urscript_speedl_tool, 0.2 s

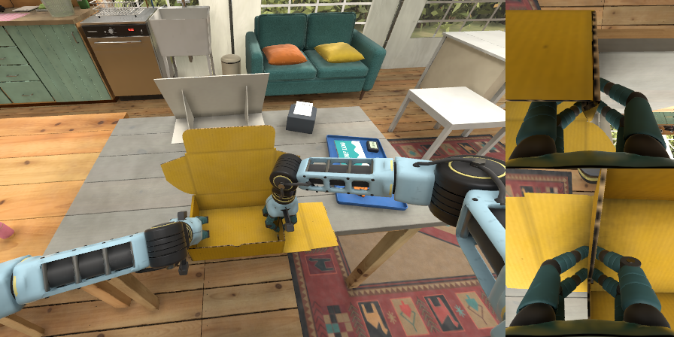R 78 591 345, 0 100 0, -99 0 -13, 0, tips 18 -7 130, 19 7 130, -19 6 128, -19 -8 128. L -168 561 317, -5 79 61, -100 0 -8, 7, tips 19 12 128, 19 -11 128, -19 -10 129, -19 13 129. Base. Head -6 46. Camera 1392, 0 72 70, 100 0 0

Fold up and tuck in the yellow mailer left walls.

speedl(in_tool([0.000, 0.000, 0.000, 0.00, 0.00, 0.00]), a=5) # right
rq_move(255) # right
set_thumb([0.000, 0.000, 0.000]) # right
set_index([0.000, 0.000, 0.000]) # right
set_middle([0.000, 0.000, 0.000]) # right
set_ring([0.000, 0.000, 0.000]) # right
speedl(in_tool([0.000, 0.000, 0.000, 0.00, 0.00, 0.00]), a=5) # left
rq_move(239) # left
set_thumb([0.000, 0.013, 0.006]) # left
set_index([0.000, 0.005, 0.002]) # left
set_middle([0.000, 0.013, -0.004]) # left
set_ring([0.000, -0.013, -0.001]) # left
set_base([0.000, 0.000, 0.00])
set_head([0.00, 0.00])
